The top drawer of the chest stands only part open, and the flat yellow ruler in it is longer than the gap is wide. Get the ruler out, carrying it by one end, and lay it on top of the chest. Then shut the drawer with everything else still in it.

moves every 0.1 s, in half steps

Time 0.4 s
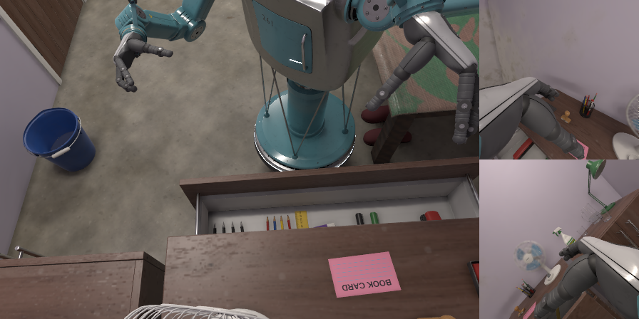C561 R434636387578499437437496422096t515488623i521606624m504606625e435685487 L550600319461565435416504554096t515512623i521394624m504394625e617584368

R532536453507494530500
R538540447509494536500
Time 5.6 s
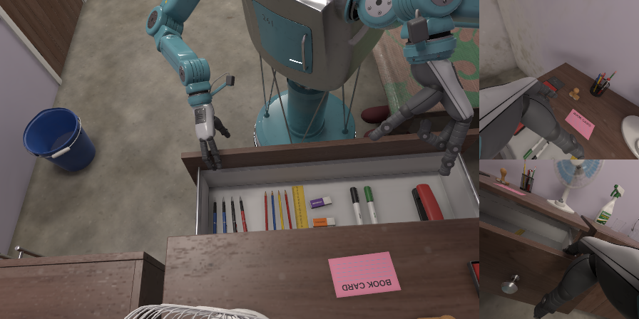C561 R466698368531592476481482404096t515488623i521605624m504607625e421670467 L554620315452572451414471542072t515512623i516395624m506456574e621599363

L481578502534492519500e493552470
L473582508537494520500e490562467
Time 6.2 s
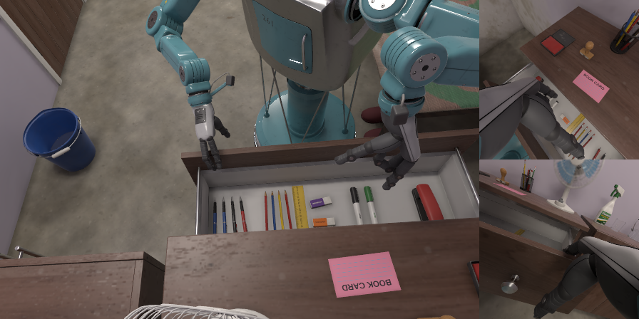C561 R466698368531592476481482404096t515488623i521605624m504607625e421670467 L541646320439577480421442520072t515512623i516395624m506456574e616616351

L432570543538504504500e448546454
L432562549534506499500e442530456
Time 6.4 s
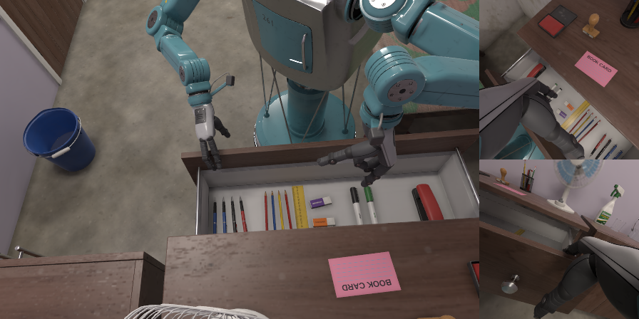C561 R466698368531592476481482404096t515488623i521605624m504607625e422670468 L534654325437578492422438512072t515512623i516395624m506456574e610622346

L434556552531508494500e439520458
L438550554529510488500e433510460
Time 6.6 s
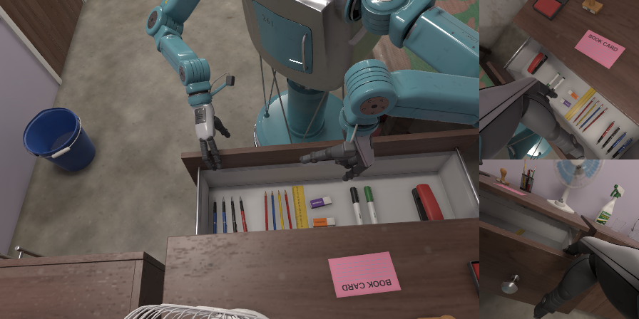C561 R466698368531592476481481404096t515488623i521605624m504607625e421671467 L527660331439579502421439507072t515512623i516395624m506456574e604624342

Ri498493501 L445546556525510484500e430502463
L455540554518508481500e429492468
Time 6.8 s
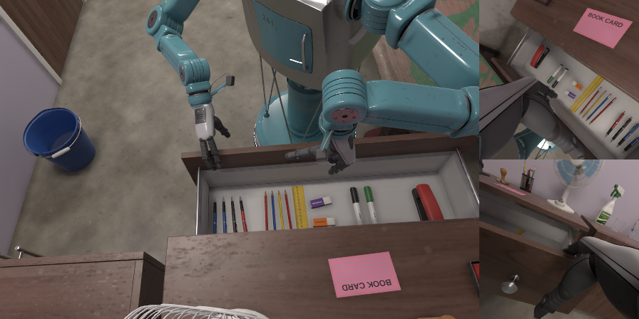C561 R466698368531592476481482404096t515488623i521605624m504607625e422670468 L521665338444582513418443505072t515512623i516395624m506456574e596624338

Ri498494501 L463536548514506479500e430484473
Ri498494501 L471530542509506476500e432476476
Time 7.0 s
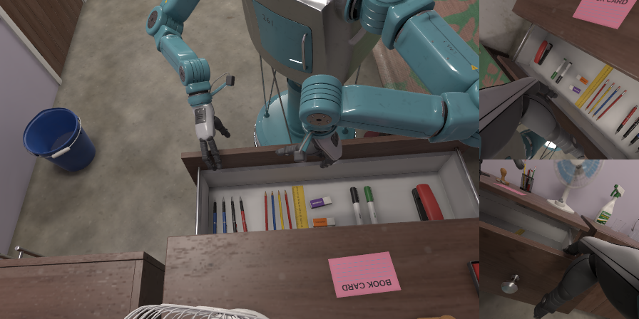C561 R466698368531592476481482404096t515488623i521605624m504607625e422670468 L518668342449584517415447504072t515512623i516395624m506456574e588623334

L482526536504506472500e433470480
Ri498495501 L490522527501502472500e438466487
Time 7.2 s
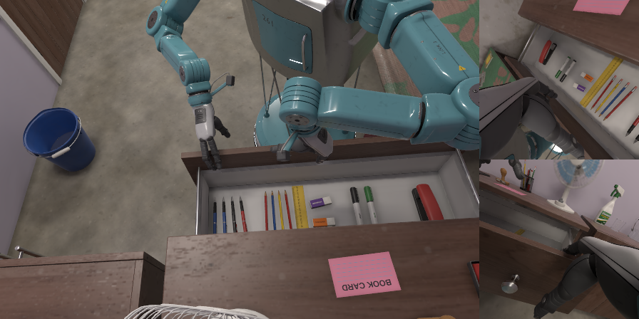C561 R466698368531592476481482404096t515488623i521606624m504607625e421670467 L515671346457588521411455504072t515512623i516395624m506456574e581619332

Ri498495501 L499518518497500472500e444462492
Ri498495501 L506514511494500472500e445460496
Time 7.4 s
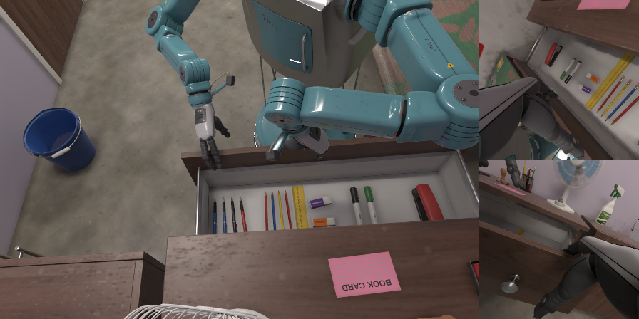C561 R466698369531592476481482404096t515488623i521606624m504607625e421670468 L515674349469593520406468505072t515512623i516395624m506456574e575615331

Ri498495501 L508510504490498473500e452460499
Ri498495501 L512506499489496476500e460458503
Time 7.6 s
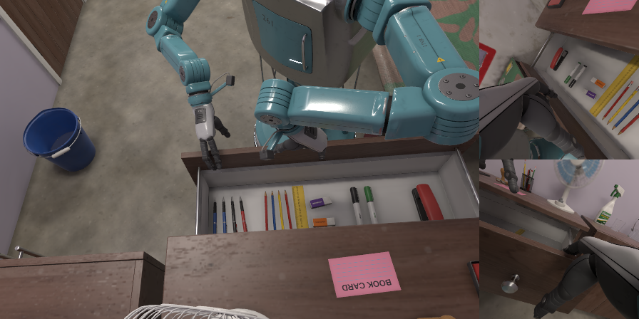C561 R466698369531592476481482404096t515488623i521607624m504607625e421670468 L517675349479596517403478505072t515512623i516395624m506456574e569611331

Ri498495501 L515502494489494478500e462462506
Ri498495501 L516500491487494480500e468464507
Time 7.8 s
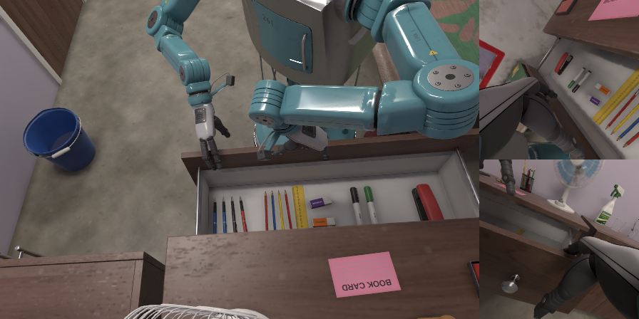C561 R466698369531592476481482404096t515488623i521607624m504607625e421670468 L518676349485598514401484504072t515512623i516395624m506456574e565607332

Ri498495501 L513498488487494482500e475470506
Ri498495501 L512496489489496486500e476470508
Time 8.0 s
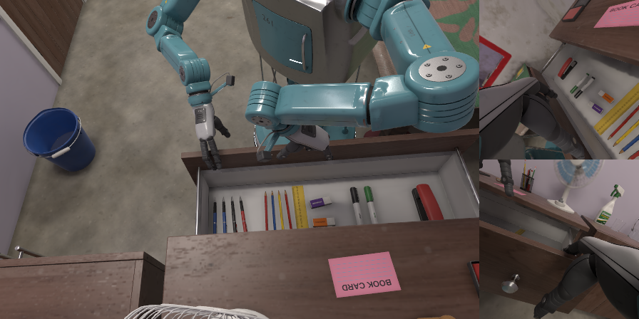C561 R466698369531592476481482404096t515488623i521607624m504607625e421670468 L520675347493599507400493502072t515512623i516395624m506456574e563603332

L510496490492496489500e480478507
Ri498495501 L507498492493496490500e488484504
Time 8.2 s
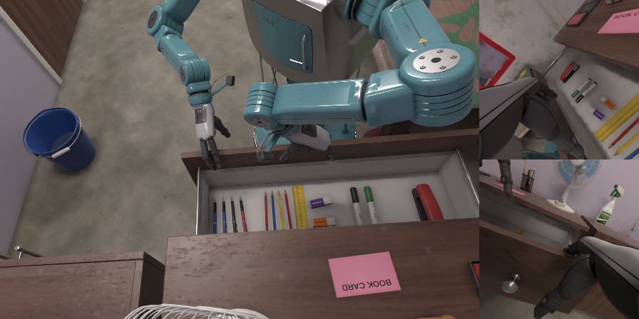C561 R466698369531592476481482404096t515488623i521607624m504607625e421670468 L522675346497600504400497501072t515512623i516395624m506456574e561601333

Ri498496501 L506498495e491488504
Le498498501
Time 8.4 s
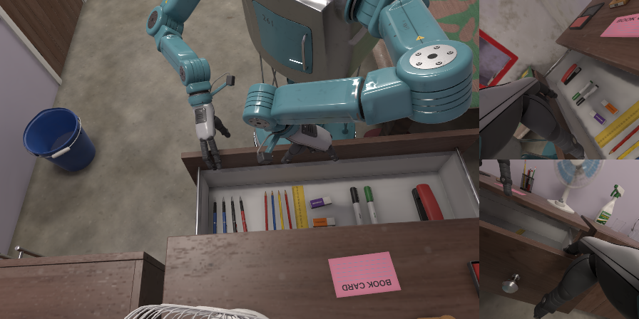C561 R466698369531592476481481404096t515488623i521607623m504607625e421671468 L523675345500600502400500500072t515512623i516395624m506456574e560599333

L500498500499500498500
hold
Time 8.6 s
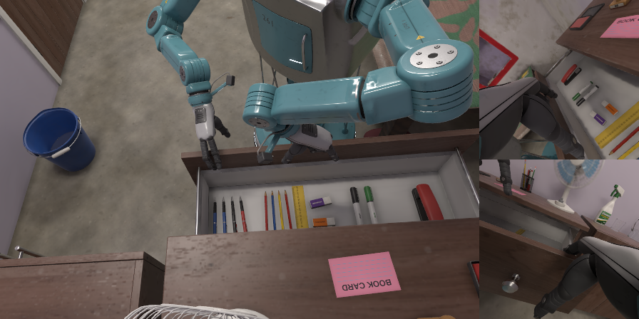C561 R466698369531592476481481404096t515488623i521608623m504607625e421671468 L523675345500600502400500500072t515512623i516395624m506456574e560599333

hold
R500494500499500496500 L499522498t500497501i500502501
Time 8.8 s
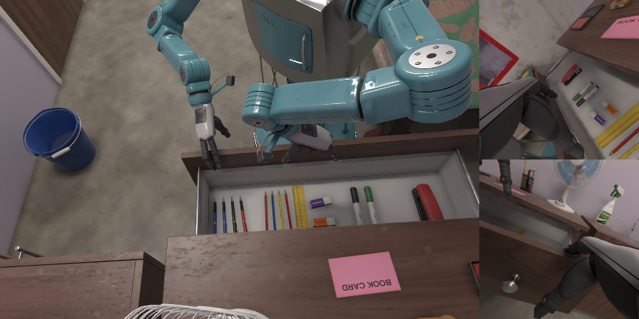C561 R466698369531592476481481404096t515488623i521608623m504607625e421671468 L523675345501600502400501500072t515512623i516395624m506456574e559599333

R499472496491500492500 L499548498t500492501i499508501
R499450496482502489500 L498572501498500501500t500489501i500511501
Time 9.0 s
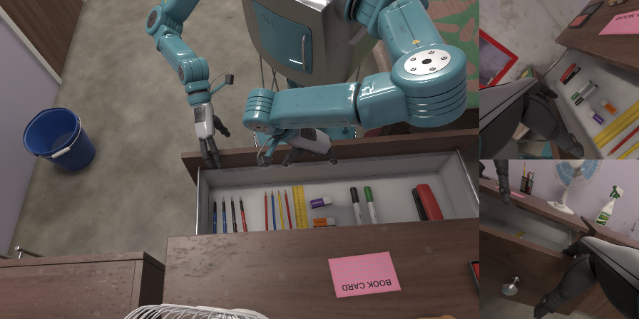C561 R466697368532591476481481404096t515488623i520604625m504607625e421670468 L523678345500600502400500500070t515511623i516396624m506456574e558602333

R501440504476502488500i500502499 L498586501t500489500i500512500
R499462536478500487500i502506498 L500594500t500491498i500506500
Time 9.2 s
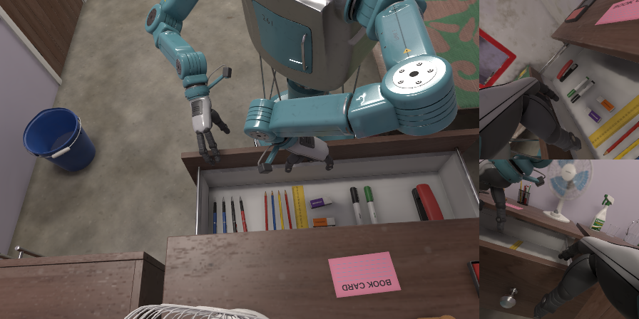C561 R466689368537587466479472406096t515488623i519599626m504607625e420670471 L523689345500600501400500500055t515501624i515406625m506456574e556607332

R497494567478500487500 L499594498t500495500i500505498e482562493
R499518578476502485500e520532617 L498588501t500496499i500503500e485562496
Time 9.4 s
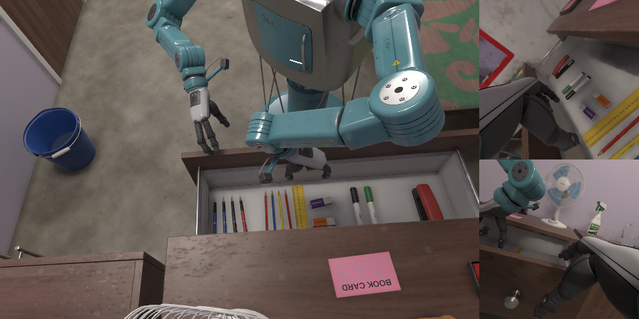C561 R466688375541582460478466409096t515488623i521601626m504607625e420672481 L522699345500600501400500500049t515497623i515410625m506456574e553614331

R501536569478502484500e543540615 L500582500t500494501i500507500m500500499e484556499
R501562542480502487500e557542587 L500580500t500500499i500500499m500501500e491562502
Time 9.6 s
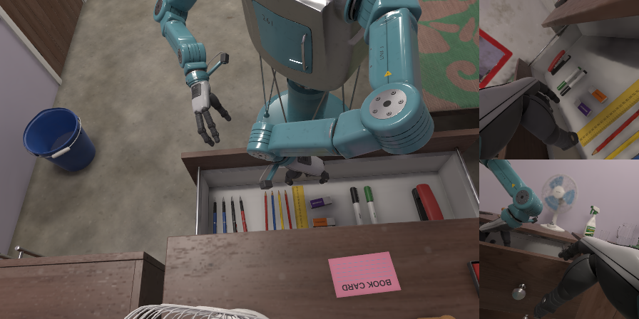C561 R466690381544577454476461411096t515488623i521602626m504607625e424676493 L522706345500600501400500500046t515495624i515411624m506456574e551620331

R501580514484502489500e561542552 L500578500t500499500i500501500m500501500e492562503
R503574500488502491500e551534524 L500566500t500494501i500506500m500500498
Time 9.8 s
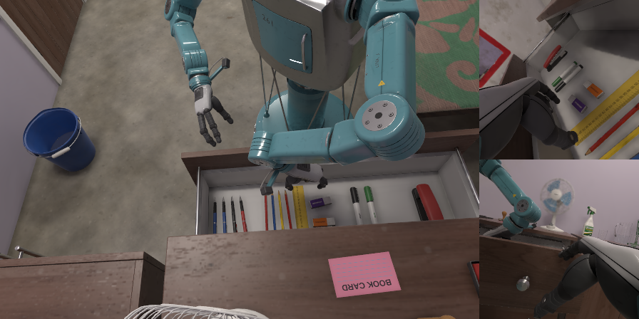C561 R466699384548571448473456415096t515488623i521602626m504607625e430681499 L522717345500600501400500500044t516494623i515413624m506457574e550627331

R502556499492502493500e534522512 L500548500t499501499i500498499m500499500
R500530500495502496500e516510505 L500526500
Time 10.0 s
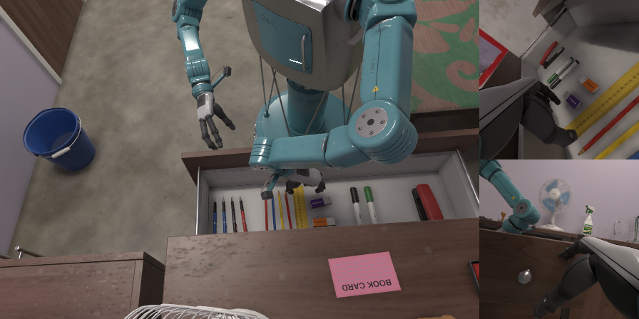C561 R466705384549568445471454416096t515488623i521602626m504607625e434683501 L522722345500600501400500500039t515491624i515416624m506456573e549630332

Lt499504498
R500502500 Lm500500501
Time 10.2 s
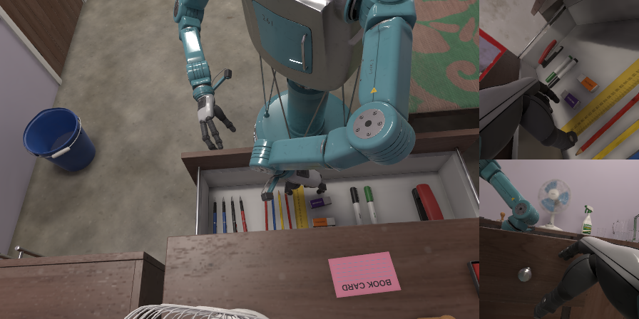C561 R466706384549567444470453417096t515488623i521602625m504607625e435684501 L522723345500600501400500500045t515494623i515412623m506456574e549631332

hold
L500502500
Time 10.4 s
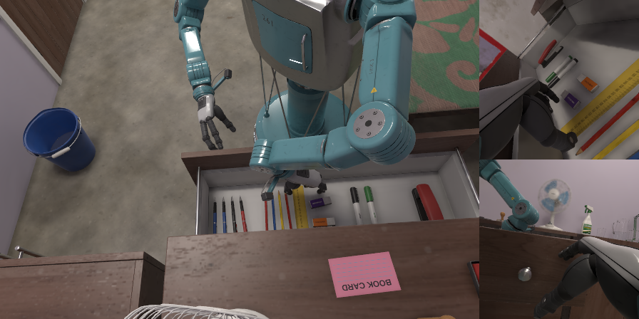C561 R466706384549567444470453417096t515488623i521602625m504607625e435684501 L522723345500600501400500500046t514495622i515411623m506456574e549631332

L499516506
L499530508498500501500
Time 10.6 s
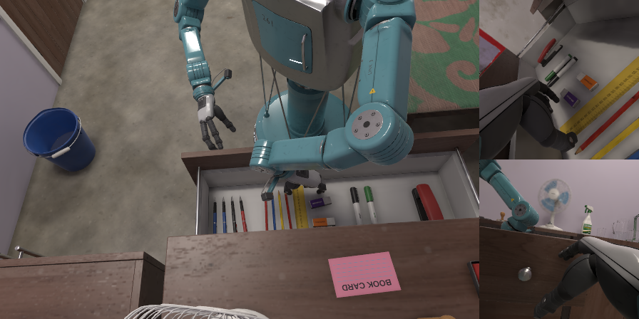C561 R466706384549567444470453417096t515488623i521602626m504607625e435684501 L522725346500600501400500500046t514495622i515411623m506456574e548632332

L499532506497498500500
L500528503
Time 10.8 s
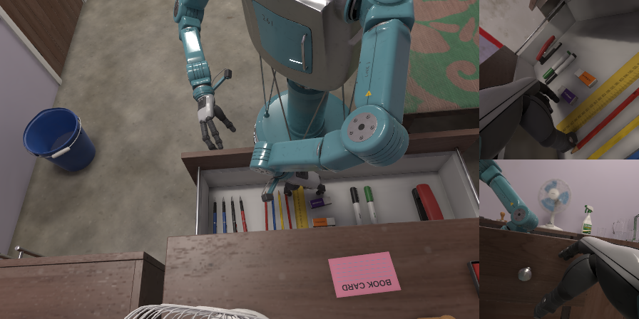C561 R466706384549567444470453417096t515488623i521602625m504607625e435684501 L522729346500600500400500499046t514495622i515411623m506456574e547634333

L498524501498500501500
L500520500
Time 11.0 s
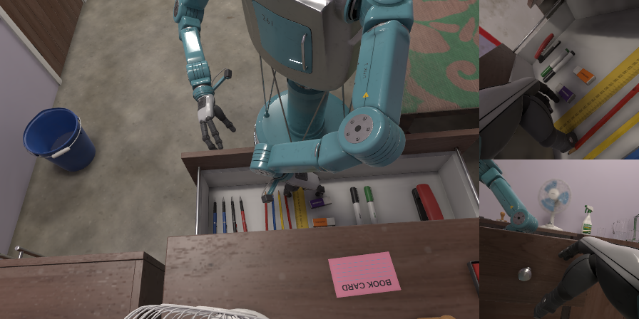C561 R466706384549567444470453417096t515488623i521602626m504607625e435684501 L522731346500600499400500499046t514495622i515411623m506456574e546636334

L500512500t498500500
Li500501500
hold
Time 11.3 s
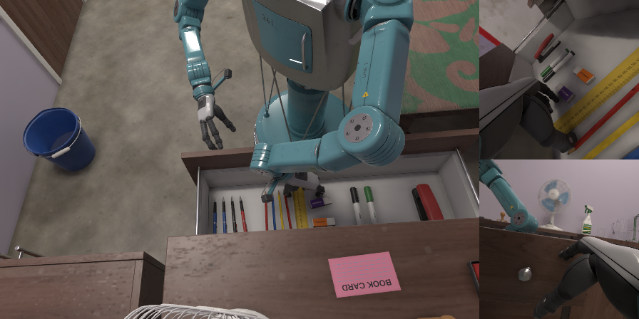C561 R466706384549567444470453417096t515488623i521602625m504607625e435684501 L522731346500600499400500499046t514494622i515410622m506456574e546636334

hold
L501522502t501500498i500504496
L501530502t501496493i500506493e499526506
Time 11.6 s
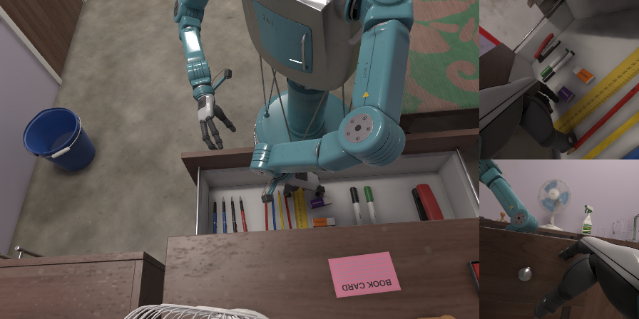C561 R466706384549567444470453417096t515488623i521602625m504607625e435684501 L522731346499600499400499499046t513494621i515410621m506456574e546636334

L501534502t502495492i501507493e500532507
L504534499t502494492i501507493e499532508
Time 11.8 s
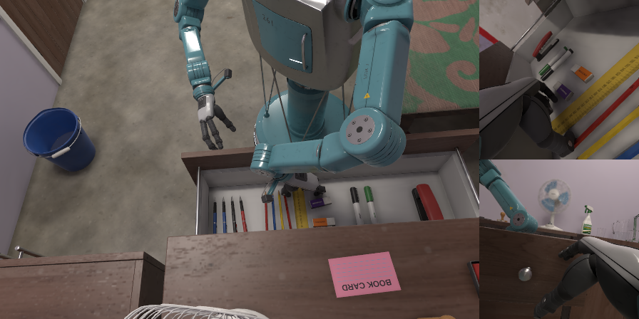C561 R466706384549567444470453417096t515488623i521602625m504607625e435684501 L521732346498600499400498499043t514492616i515412615m506456574e547638334

L504530499t502493492i501509493
L500526500t502493494i501509495
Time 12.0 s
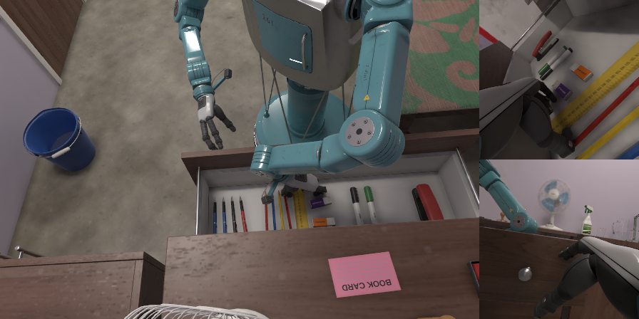C561 R466706384549567444470453417096t515488623i521602626m504607625e435684501 L521733346499600499400499499039t514489612i515415612m506456574e547640334

Li501508497
L500514500t502495499i501507500
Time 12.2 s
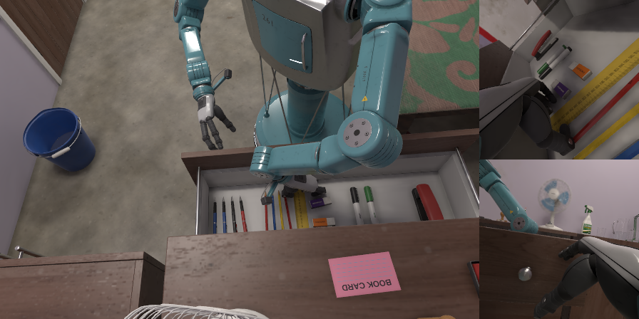C561 R466706384549567444470453417096t515488623i521602625m504607625e435684501 L521735346499600499400499499030t515484607i516421607m506456574e547640335

L497512500t501495499
L497512500t501495500i500505501
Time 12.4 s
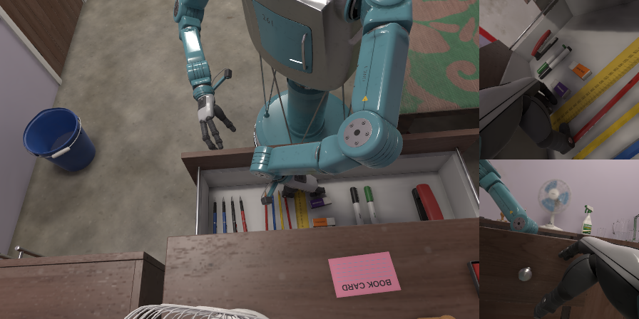C561 R466706384549567444470453417096t515488623i521602626m504607625e435684501 L521735346499600499400499499028t515483607i516424607m506456574e547640335

L497512500t501495500i500505501
L497512500
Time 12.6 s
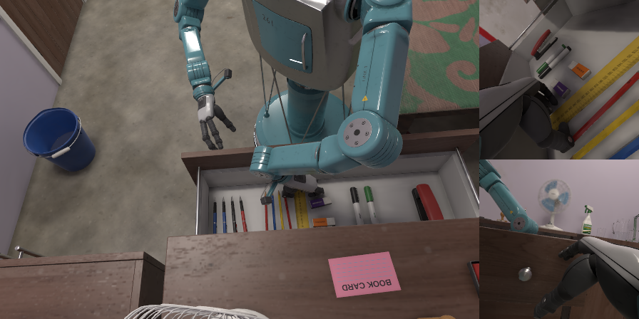C561 R466706384549567444470453417096t515488623i521602625m504607625e435684501 L521735346498600499400498499025t515482606i517427607m506456574e546640335

Li500505501
Lt502496500i501505500
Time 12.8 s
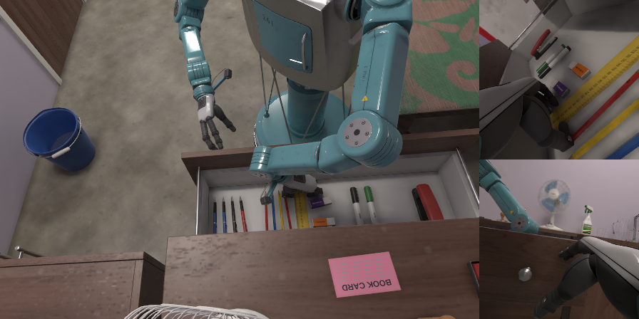C561 R466706384549567444470453417096t515488623i521602625m504607625e435684501 L520735346498600499400498499022t515480606i517430607m506456574e546640335

Li501505500
Li500505500
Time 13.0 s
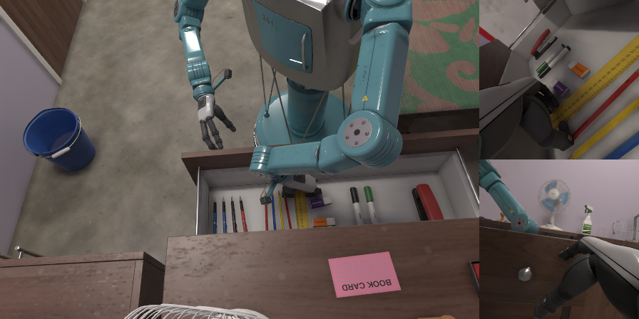C561 R466706384549567444470453417096t515488623i521602626m504607625e435684501 L520735346497600499400497499019t516479606i518434607m506456574e546640335

Lt501495500i500505500
Lt501498499i500502499m500500499
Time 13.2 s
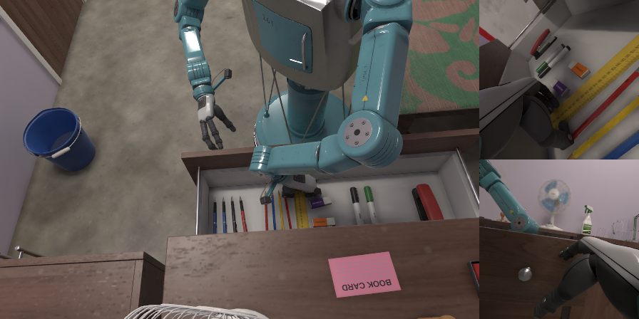C561 R466706384549567444470453417096t515488623i521602625m504607625e435684501 L520735346497600499400497499018t516478607i517434608m506456574e546640335

Lt501494498i501505498m500500497
Lt501491497i501508497
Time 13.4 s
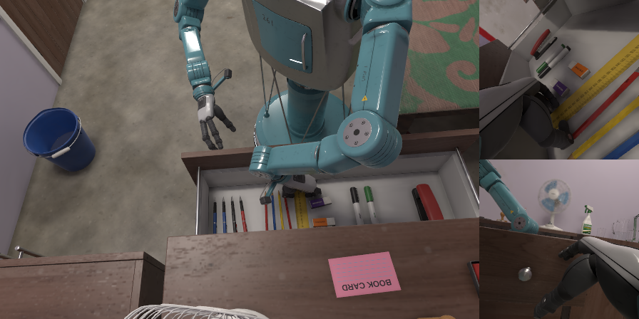C561 R466706384549567444470453417096t515488623i521602625m504607625e435684501 L520735346497600499400497499018t516478607i517434608m506456573e546640335

L503510500m500500497
L503500500m500500497
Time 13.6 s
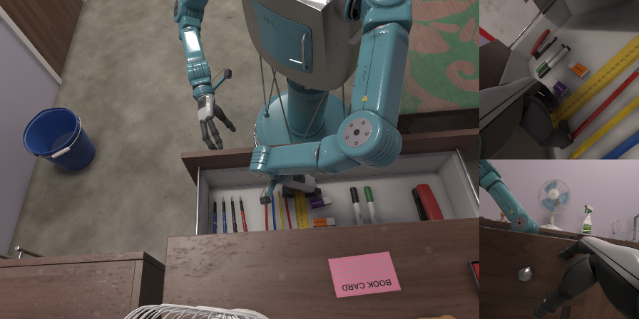C561 R466706384549567444470453417096t515488623i521602625m504607625e435684501 L520734346497600499400497499018t516477607i517433608m506456571e546640335

L503486500m500500497
L502470499i502510496m500500497
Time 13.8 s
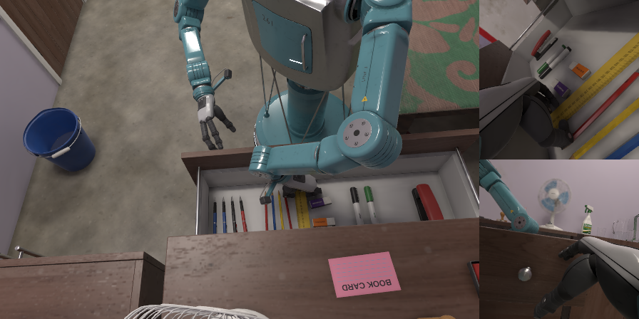C561 R466706384549567444470453417096t515488623i521602626m504607625e435684501 L520733346499600500400499499018t516477608i517433608m506456569e546640334

L500454500500498497500
L501436502m500500497
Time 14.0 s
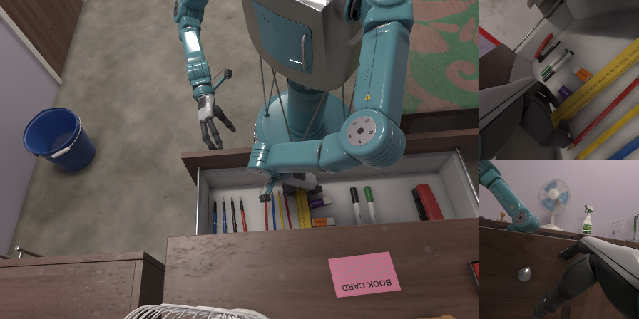C561 R466706384549567444470453417096t515488623i521602626m504607625e435684501 L520729346499600500400499499018t517477608i518433608m506456568e547637334

L500420500500496500500
L500410500m500500497
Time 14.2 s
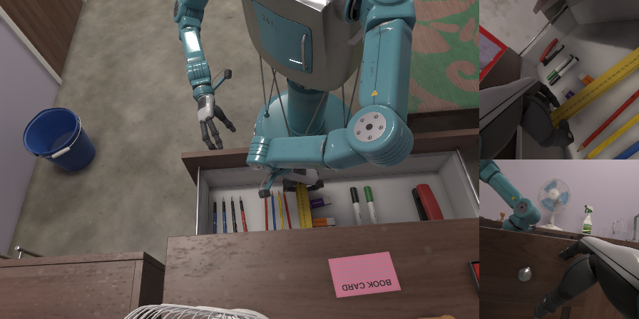C561 R466706384549567444470453417096t515488623i521602626m504607625e435684501 L520723346499600500400499498018t517477608i518433608m506456566e550632332

L500408500502496499500
L500404500m500499498
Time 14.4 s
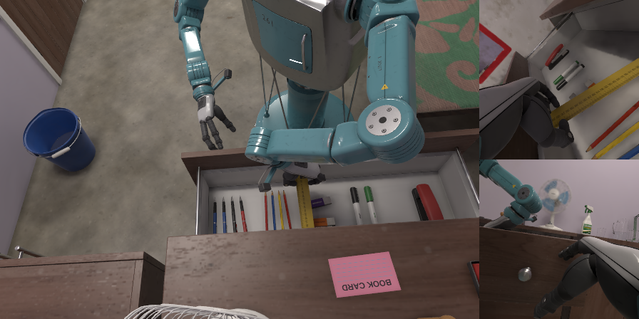C561 R466706384549567444470453417096t515488623i521602625m504607625e435684501 L520710346499600500400499496018t517477608i518433608m506456565e553627331

L500400500e519444496
L500398500e519442498
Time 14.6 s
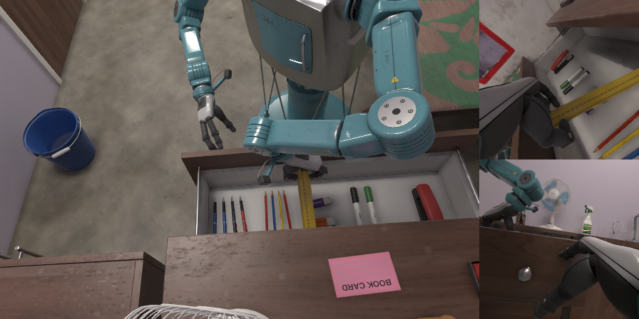C561 R466706384549567444470453417096t515488623i521602626m504607625e435684501 L520699346499600500400499496018t517477608i518433608m506455564e555621330

L500398500e518442501
L500396500e512432506
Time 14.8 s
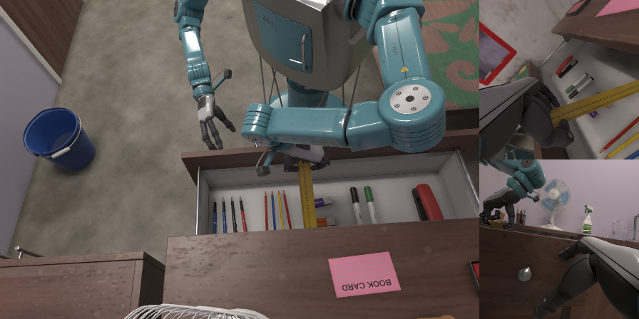C561 R466706384549567444470453417096t515488623i521602625m504607625e435683501 L521691346499600500400499496018t517477608i518433608m506455563e558615331

L499400498500504500500e508422511
L497424492499516498500e504434512
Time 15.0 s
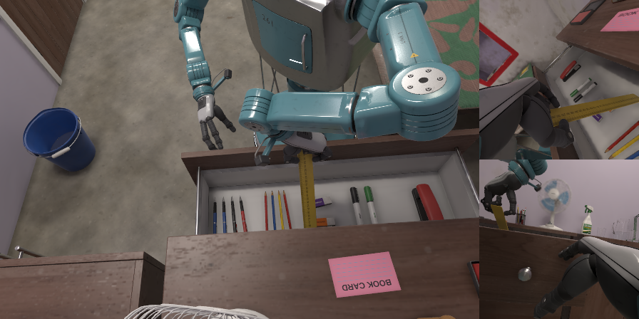C561 R466706384549567444470453417096t515488623i521602625m504607625e435684501 L520677346499600500400499497018t517477608i518433608m506455563e559606332

L494452489499528498500e496456511
L492474486502534499500e493476508
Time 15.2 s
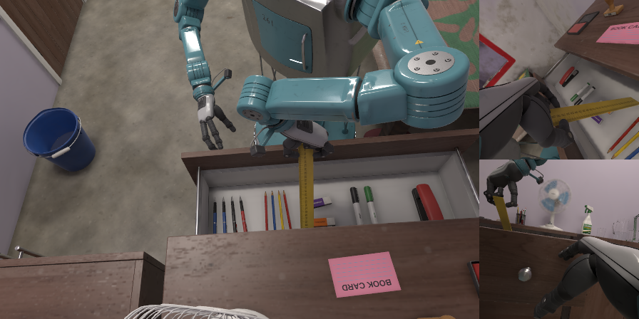C561 R466706384549567444470453417096t515488623i521602626m504607625e435683501 L520671345499600499400499507018t517477608i518433608m506455563e559601333

L494486485500534500500e495478506
L494490485500536500500e494476509
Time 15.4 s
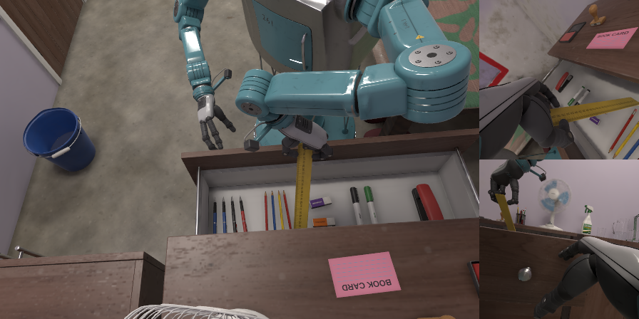C561 R466706384549567444470453417096t515488623i521602626m504607625e435684501 L519670343499600500402499520018t517477608i518433608m506455563e558599334

L492488486499536498500e498478507
L492488486499536498500e501486504
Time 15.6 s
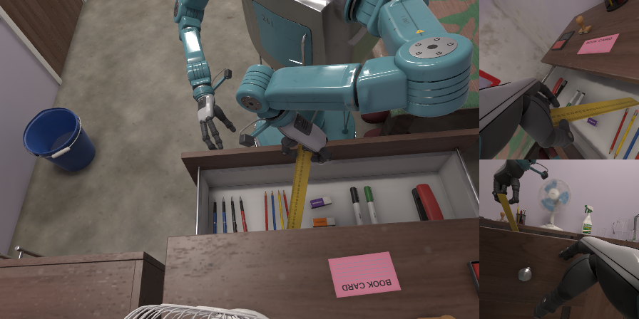C561 R466706384549567444470453417096t515488623i521602625m504607625e435684501 L518668342500600500406500533018t517477608i518433609m506455563e558596334

L492490486500536500500
L492490486500536500500
